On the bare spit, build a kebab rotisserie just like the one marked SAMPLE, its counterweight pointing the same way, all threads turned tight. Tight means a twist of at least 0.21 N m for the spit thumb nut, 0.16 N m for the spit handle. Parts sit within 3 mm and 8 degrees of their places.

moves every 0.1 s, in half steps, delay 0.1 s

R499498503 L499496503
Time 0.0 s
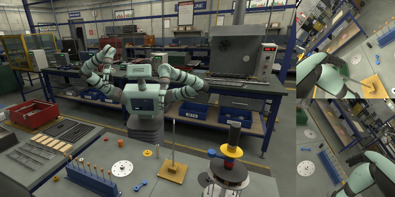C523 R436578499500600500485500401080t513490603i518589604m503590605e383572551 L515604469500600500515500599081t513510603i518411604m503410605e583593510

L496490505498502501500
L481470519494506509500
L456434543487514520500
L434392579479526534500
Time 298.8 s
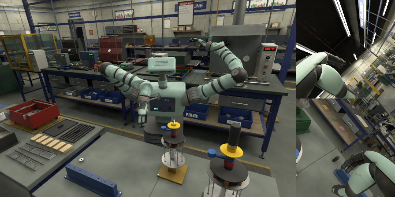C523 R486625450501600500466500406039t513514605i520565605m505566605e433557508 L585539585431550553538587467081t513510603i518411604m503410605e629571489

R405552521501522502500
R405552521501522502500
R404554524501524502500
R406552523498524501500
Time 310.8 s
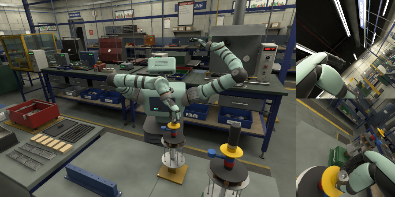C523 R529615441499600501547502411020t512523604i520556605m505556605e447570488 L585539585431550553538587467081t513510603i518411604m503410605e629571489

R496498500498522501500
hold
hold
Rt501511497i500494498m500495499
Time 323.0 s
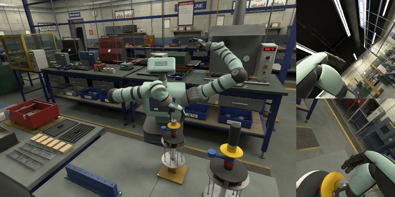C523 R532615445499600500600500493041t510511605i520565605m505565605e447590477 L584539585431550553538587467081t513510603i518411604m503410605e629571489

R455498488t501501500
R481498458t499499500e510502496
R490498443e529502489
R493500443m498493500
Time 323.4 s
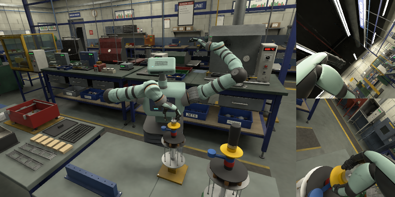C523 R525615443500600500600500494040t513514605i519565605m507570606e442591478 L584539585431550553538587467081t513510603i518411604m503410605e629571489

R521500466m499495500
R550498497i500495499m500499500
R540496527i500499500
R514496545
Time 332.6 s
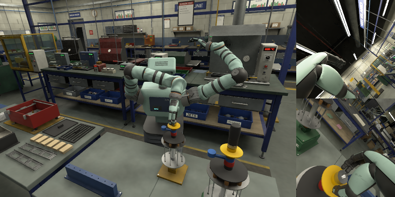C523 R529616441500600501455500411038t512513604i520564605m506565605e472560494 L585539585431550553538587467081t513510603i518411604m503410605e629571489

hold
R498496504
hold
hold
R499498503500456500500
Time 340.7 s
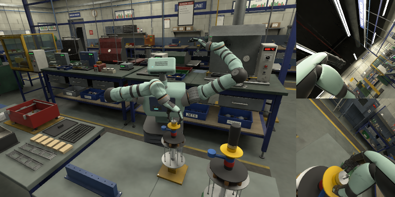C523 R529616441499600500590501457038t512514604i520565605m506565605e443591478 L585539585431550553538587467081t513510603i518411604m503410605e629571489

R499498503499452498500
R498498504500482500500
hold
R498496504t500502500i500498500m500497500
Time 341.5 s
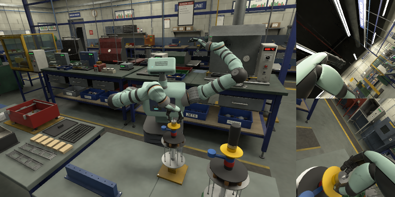C523 R529616441500600500600500493025t512520604i520558605m506558605e447598475 L584539585431550553538587467081t513510603i518411604m503410605e629571489

Rt503527490i498489496m499489494
Rt504535484i498484495m499484493
Rt504533484
Rt504534484i498484495m499483493
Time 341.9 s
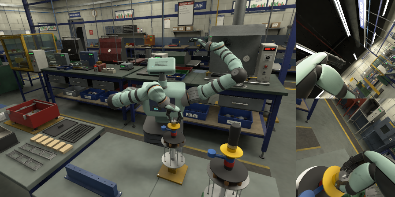C523 R529616441500600500600501493018t513524604i519554604m505556604e447598475 L584539585431550553538587467081t513510603i518411604m503410605e629571489

Rt504534483
R501496502
Rt504534483
Rt504533484i499486495
Rt504532485i499487495m502485493
Rt504531486m502485494
Rt503530487i499488496m501486494
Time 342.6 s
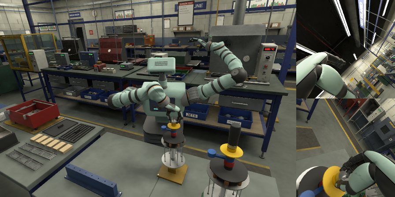C523 R529616441500600500600500494018t513524604i519554605m505555604e447598475 L584539585431550553538587467081t513510603i518411604m503410605e629571489

Rt502529487
R499496503500504500500t502528488i499489496m499487494
R499496503500516500500t502527489m499487495
R499496503498530501500i498490496
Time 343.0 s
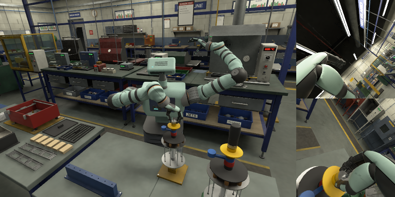C523 R529616441499600501600501491018t513523604i520554605m506555605e447598475 L584539585431550553538587467081t513510603i518411604m503410605e629571489

R499496503498536501500t502526490
R499496503499536498500
R500496500499536498500t506526490i498491497m499487494
R499496498500538500500t508526490i498492498
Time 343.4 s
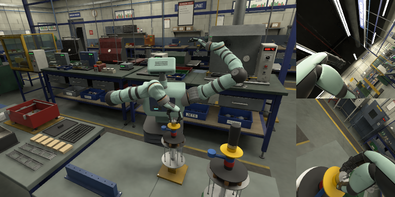C523 R529616442500600500594500465018t508523604i520553604m506556605e444594477 L585539585431550553538587467081t513510603i518411604m503410605e629571489

R497496499500538500500t510526490
R497496499500538500500i498492497
R498496501500538500500
R499496503500536500500t512526489i498489496
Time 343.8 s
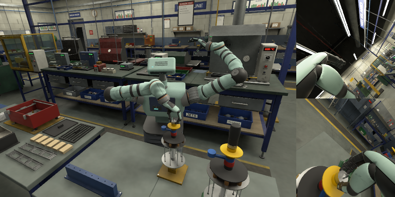C523 R529616441500600501580501440018t507524604i520554605m506555604e442588479 L584539585431550553538587467081t513510603i518411604m503410605e629571489

R500496504500536500500t513527489i498488496m499488495
R498494504498536501500t514528488m499487495
R498494504498522501500t516529488
R499496503500508500500t517528488m499486494
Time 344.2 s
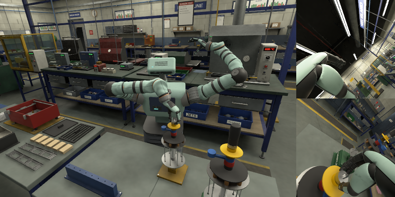C523 R529616441500600500563500422016t504525603i520553604m506555605e444582482 L585539585431550553538587467081t513510603i518411604m503410605e629571489

Rt518527488
Rt519526489m499487494
Rt519525490i497489496m499488495
Rt520525490i497490496
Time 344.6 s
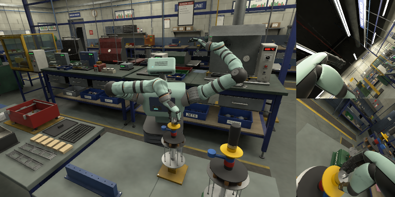C523 R529616441500600501562501422016t505525603i520553604m506555605e444581482 L584539585431550553538587467081t513510603i518411604m503410605e629571489

R499496506500484500500t520524490
R499496506500450500500
R500496504500442500500t510512497i499494499m499494498
R500496504500464500500t497501499i501499500m501500500
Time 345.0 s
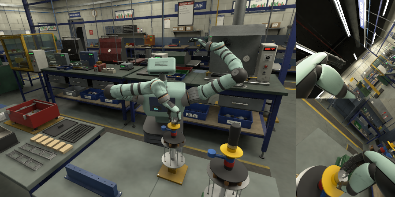C523 R528616441500600501579501439018t510524604i519555605m505554604e443585480 L584539584431550553538587467081t513510603i518411604m503410605e629571489

R501496506500484500500t495500499i500499500m501502500
R501496506500492500500t495499499i500500499m501502500
Rt498499500i500501500m500502500
R498498504500498500500t499499500i500502500m500503500
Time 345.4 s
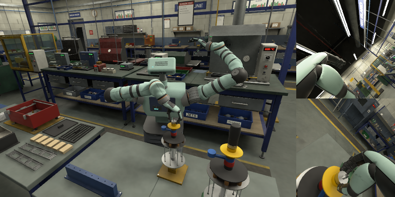C523 R529616441499600500586501450022t505521603i520556605m506557605e443590479 L585540585431550553538587467081t513510603i518411604m503410605e629571489

R497498502t503491500i500509500m500509500
Rt505492500i500508500m499509500
Rt506495501i500505500m499504500
R499496503
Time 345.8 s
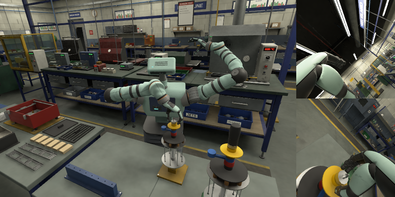C523 R529616441499600501587501450037t509514604i520564605m506566605e443590478 L584539585431550553538587467081t513510603i518411604m503410605e629571489

hold
R498496504499486498500t502500500
R498498504499462498500i500501500
R498498501500448500500
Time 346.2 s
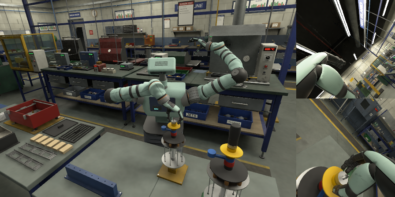C523 R529616441500600500590500457038t512514604i520564605m505565605e443591478 L585539585431550553538587467081t513510603i518411604m503410605e629571489

R498498501500442500500
R499498503500454500500
R499498503500478500500
hold
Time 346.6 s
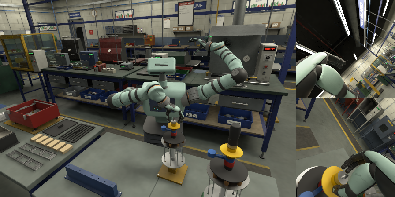C523 R529616441500600500600500492038t513514604i520565605m505565605e447597475 L585539585431550553538587467081t513510603i518411604m503410605e629571489

hold
Rt500505500i500495500m500495500
Rt500511500i500490500m500489500
R498496504t500512500i500489500m500489500
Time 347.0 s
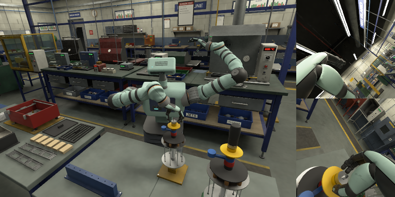C523 R529616441500600500600500493033t513516604i520562605m505562605e447598475 L584539585431550553538587467081t513510603i518411604m503410605e629571489

R498496504t500504499i500499500m500499499
Rt501515496i499496499m500496498
Rt503528488i498489496m500489494
Rt504534484i498485494m499485493
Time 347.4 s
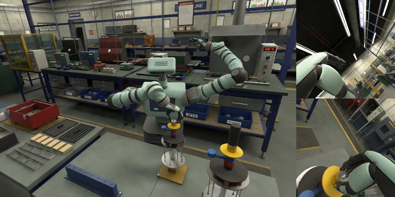C523 R529616441500600500600500493020t513523604i520555605m505556604e447598475 L584539585431550553538587467081t513510603i518411604m503410605e629571489

Ri498486495
Rt504534484i498484495m499483493
hold
Ri498484494m500483493
Ri498485494
Rt504532485i498486495m500485494
Rt503531486i498487496
Rt503530487i498488496m500486494
Rt503529487
Rt503527489i498489496m500487495
Rt502527489
Rt502526489
R501496502500508500500i499490497m501488495
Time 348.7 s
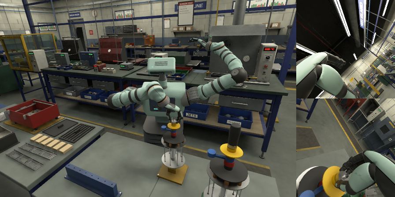C523 R529616441500600500600500493018t513524604i519554605m504555605e447598475 L584539585431550553538587467081t513510603i518411604m503410605e629571489

R501496502500524500500
R499496503500534500500
R499496503500536500500
R500496500500538500500t505525490
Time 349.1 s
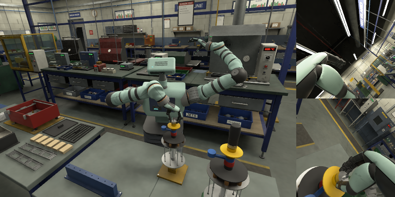C523 R529616442500600500597501475018t510524604i520553605m507556605e445596476 L584539585431550553538587467081t513510603i518411604m503410605e629571489

R500496500500538500500
R497496499500538500500t508525491i498492497
R497496499498538501500t510525491
R496496498498538501500t512524491i498493497
